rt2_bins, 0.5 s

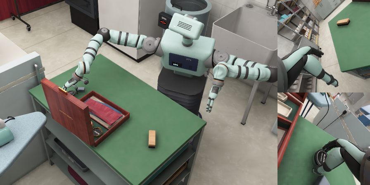R 545 -604 821, 0 0 -100, 59 -81 0, 64, tips 13 1 105, 18 78 106, 3 78 105. L 440 227 937, -1 0 -100, -100 0 1, 81, tips 13 11 103, 18 -89 104, 3 -90 105. Base. Camera 1726 218 2100, -71 -23 -67, -34 94 4

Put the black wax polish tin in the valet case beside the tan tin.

0 128 128 128 128 128 128 87 128 133 128 128 123 128 128 122 128 128 128 128 128 128 128 1 128 128 128 128 128 128 128 128 128 128 128 128
